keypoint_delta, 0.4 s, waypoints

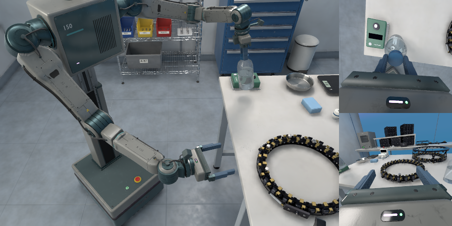R 173 761 567, 97 0 25, 25 0 -97, 110. L 348 677 1127, 22 98 -3, 6 -4 -100, 40. Camera 933, -2 68 73, 100 3 0

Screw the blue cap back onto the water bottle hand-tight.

R501501499501500500500501500 L521554502450507546454502468
